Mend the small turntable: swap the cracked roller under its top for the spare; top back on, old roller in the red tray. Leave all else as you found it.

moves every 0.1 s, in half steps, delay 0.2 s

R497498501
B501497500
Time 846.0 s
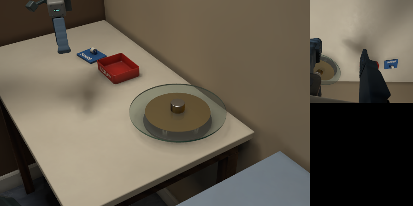C536 R423643535501600500472500596090e351516523

B504490500
R499498497 B507480500
B511469500
R501498494 B514460500
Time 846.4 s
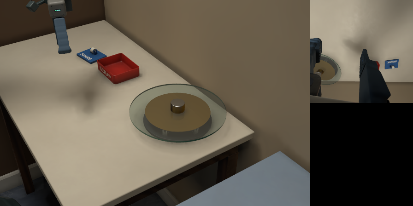C536 R424643533501600500472500596090e353517522

B517452500
B519445500
B521440500
B522437500
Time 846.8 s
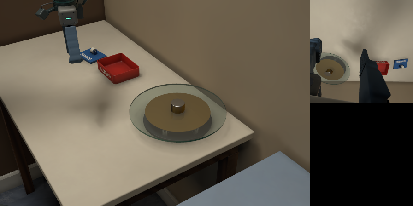C536 R436643518501600500472500596090e363517509

B523435500
B523434500
B523436500
B522439500
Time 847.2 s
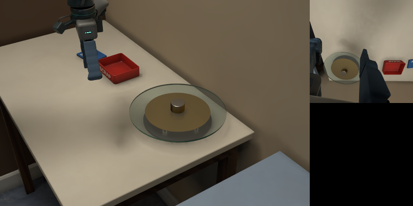C536 R452643495501600500472500596090e379517486

B520444500
B517451500
B514459500
B511468500
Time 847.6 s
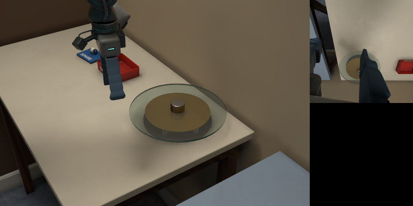C536 R468644473501600500472500596090e395516464

B508477500
B505488500
hold
hold
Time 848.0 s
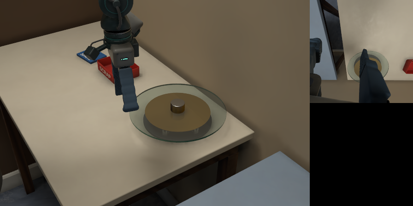C536 R476643462501600500472500596090e404516452

hold
hold
hold
hold
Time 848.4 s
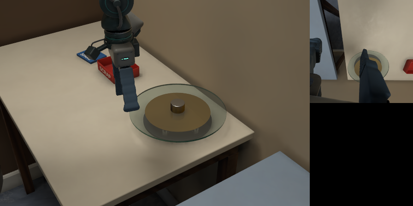C536 R476643462501600500472500596090e404516451

hold
R506502511500500500468
R519510526
R537522550500498500500
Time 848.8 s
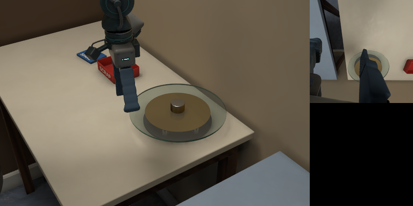C536 R476643462501600500472500596090e405517451

R548530568
R556534579500498500500
R559536582500496500500
R559536582
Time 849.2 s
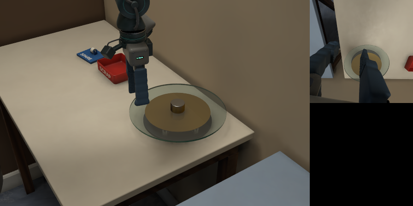C536 R485649474500600500471500596058e412522456

R561536583501498498500
R561538583501498498500
R560540580501496498500
R556546574
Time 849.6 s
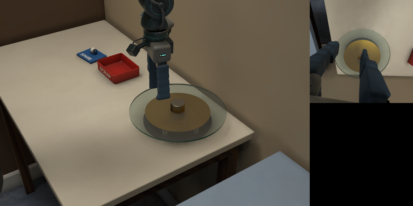C536 R498657491499600499469500595058e424535466

R550550565
R531546543503498499500
R514534522
R505516504
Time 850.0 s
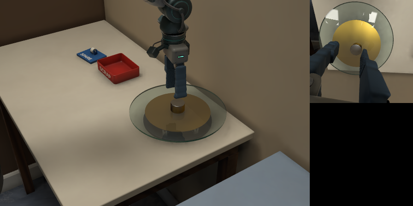C536 R509667507499600499467501594058e433552475

hold
R499496497501500498500
hold
R498500499
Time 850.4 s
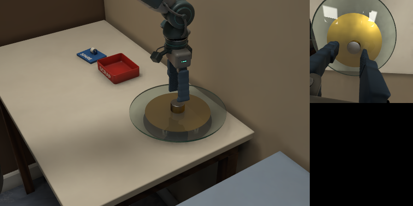C536 R511671508499600500466500594058e435557477

R498510499
R498522499
R499534497
R499542497
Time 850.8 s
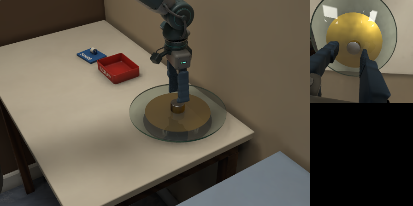C536 R511673508500600500466500594058e436557477

R500538496
R500526496
R500514496
hold
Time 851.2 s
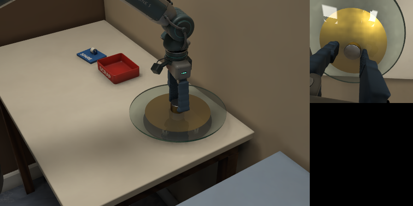C536 R511681508500600500466500594058e438562478

R499498497
R497498497501500498460
R496498498501500498460
R498498499500500500460
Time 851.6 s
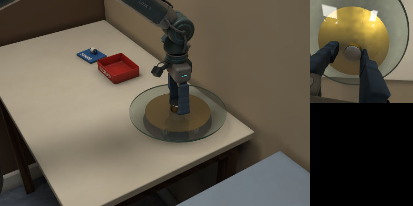C536 R511682508500600500466500594058e439564478

R498496499500500500460
R498496499500500500490
R498492499500500500490
R498486499498500499490
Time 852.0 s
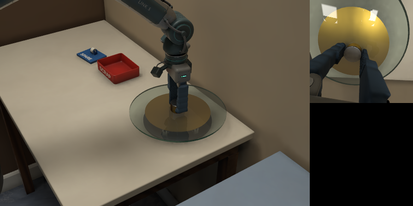C536 R511683507500600500466500594043e438563478

R498476499
R498464499
R500452500
R496442498
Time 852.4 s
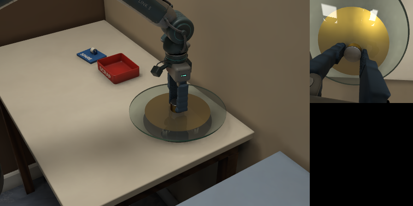C536 R511681508500600500467500594043e438563478

R480440500
R458442500
R422460502
R398476502
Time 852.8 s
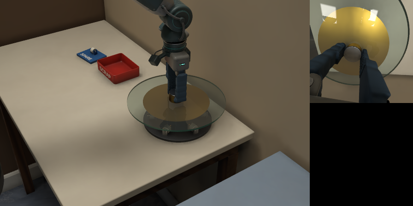C536 R509672508500600500467500594043e435556477

R385486502
R384488504
R385490502
R383492501497500503500
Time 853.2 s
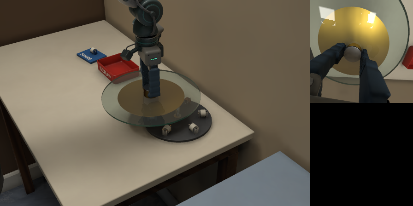C536 R488669509501600501467500594043e425541477

R385492502
R385498502
R389512502
R395530503
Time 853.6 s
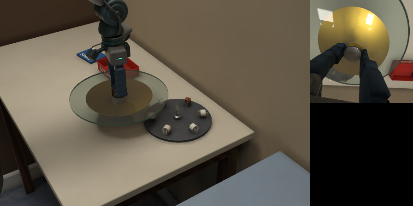C536 R463669510501600500467500594043e414531479

R418554502
R441570499
R469566497
R486546496
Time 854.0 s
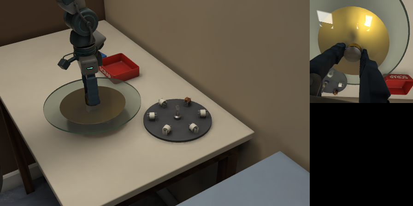C536 R444680511500600500467500594043e408529484

R497526497
R497514497
R497502497
R499494497
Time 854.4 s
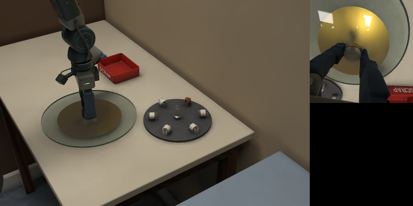C536 R441691511500600500467500594043e413537489

hold
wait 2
R499498497499500497515
hold
hold
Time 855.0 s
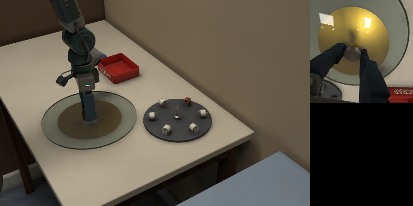C536 R441692511500600500467500594043e414538490

hold
R497496497
R496482498
R499462502500498500500
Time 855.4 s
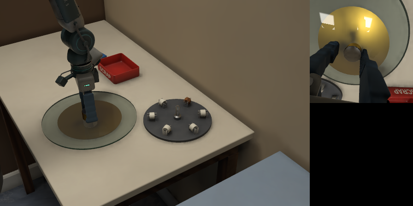C536 R441692511501600500467500594058e414538490

R514436504500490500500
R533422504499482502475
R567438507499476502500
R596468511502472501500
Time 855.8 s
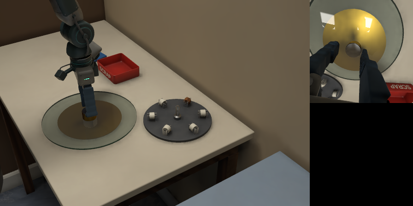C536 R442685511501600500464500593058e411533488

R612490514502470501500
R614496515500470500500
R612498514500470500500
R612498514501470498500
